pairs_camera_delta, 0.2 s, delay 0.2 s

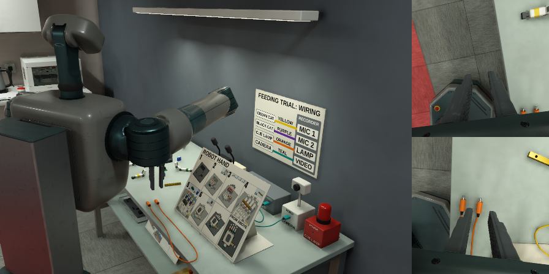R -218 216 1587, -6 90 43, 88 -15 44, 29. L -431 141 1642, -5 91 41, 88 -15 46, 29. Base. Camera 1638, 1 -94 -34

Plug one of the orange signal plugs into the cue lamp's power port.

R: position x=-1 y=+23 z=+6 | L: position x=+0 y=+0 z=+0 | base forward=+0 left=+0 turn_left=+0.0
